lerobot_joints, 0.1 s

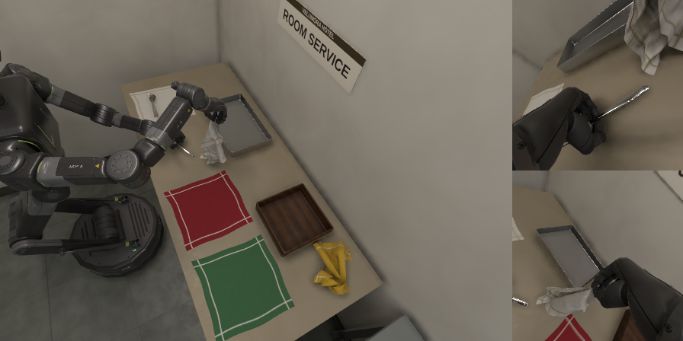R joints 98 30 -79 66 82 -68 12, 649 -161 1102, 0 0 -100, 91 42 0, 0, tips 14 48 121, 21 57 126, 3 56 125, -13 51 122, -28 53 110. L joints 39 3 -53 86 -5 -97 73, 506 17 804, 0 0 -100, -91 -42 0, 2, tips 18 -33 106, 19 -57 108, 6 -43 74, -10 -40 66, -21 -39 60. Torso joints 307. Base. Camera 403 -901 1875, 31 47 -82, 89 -45 8
{"right_j1.pos": 97.9, "right_j2.pos": 30.5, "right_j3.pos": -79.4, "right_j4.pos": 66.1, "right_j5.pos": 81.9, "right_j6.pos": -68.4, "right_j7.pos": 11.7, "right_grip.pos": 0, "right_thumb_x.pos": 13.9, "right_thumb_y.pos": 48.3, "right_thumb_z.pos": 121.1, "right_index_x.pos": 20.9, "right_index_y.pos": 57.4, "right_index_z.pos": 125.6, "right_middle_x.pos": 3.5, "right_middle_y.pos": 55.9, "right_middle_z.pos": 124.9, "right_ring_x.pos": -12.7, "right_ring_y.pos": 50.6, "right_ring_z.pos": 121.6, "right_little_x.pos": -27.7, "right_little_y.pos": 52.6, "right_little_z.pos": 109.6, "left_j1.pos": 39.1, "left_j2.pos": 3.3, "left_j3.pos": -53.1, "left_j4.pos": 86.3, "left_j5.pos": -4.5, "left_j6.pos": -96.9, "left_j7.pos": 72.6, "left_grip.pos": 2, "left_thumb_x.pos": 17.5, "left_thumb_y.pos": -33.3, "left_thumb_z.pos": 106.3, "left_index_x.pos": 18.8, "left_index_y.pos": -56.9, "left_index_z.pos": 107.8, "left_middle_x.pos": 6.3, "left_middle_y.pos": -43.4, "left_middle_z.pos": 74.1, "left_ring_x.pos": -9.9, "left_ring_y.pos": -40.2, "left_ring_z.pos": 66.3, "left_little_x.pos": -21.4, "left_little_y.pos": -39.4, "left_little_z.pos": 59.9, "t1.pos": 307.1, "forward.pos": 0.0, "left.pos": 0.0, "turn_left.pos": 0.0}

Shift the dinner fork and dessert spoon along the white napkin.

{"right_j1.pos": 97.9, "right_j2.pos": 30.5, "right_j3.pos": -79.4, "right_j4.pos": 66.1, "right_j5.pos": 81.9, "right_j6.pos": -68.4, "right_j7.pos": 11.8, "right_grip.pos": 0, "right_thumb_x.pos": 18.6, "right_thumb_y.pos": 69.8, "right_thumb_z.pos": 109.9, "right_index_x.pos": 20.1, "right_index_y.pos": 39.8, "right_index_z.pos": 118.3, "right_middle_x.pos": 4.4, "right_middle_y.pos": 47.5, "right_middle_z.pos": 120.7, "right_ring_x.pos": -12.7, "right_ring_y.pos": 50.5, "right_ring_z.pos": 121.6, "right_little_x.pos": -27.6, "right_little_y.pos": 53.4, "right_little_z.pos": 109.6, "left_j1.pos": 39.1, "left_j2.pos": 3.3, "left_j3.pos": -53.1, "left_j4.pos": 86.3, "left_j5.pos": -4.5, "left_j6.pos": -96.9, "left_j7.pos": 72.6, "left_grip.pos": 0, "left_thumb_x.pos": 17.5, "left_thumb_y.pos": -36.8, "left_thumb_z.pos": 104.4, "left_index_x.pos": 18.8, "left_index_y.pos": -52.7, "left_index_z.pos": 106.2, "left_middle_x.pos": 6.3, "left_middle_y.pos": -43.3, "left_middle_z.pos": 71.7, "left_ring_x.pos": -9.9, "left_ring_y.pos": -40.2, "left_ring_z.pos": 63.9, "left_little_x.pos": -21.4, "left_little_y.pos": -39.4, "left_little_z.pos": 57.9, "t1.pos": 307.1, "forward.pos": 0.0, "left.pos": -0.1, "turn_left.pos": 0.0}
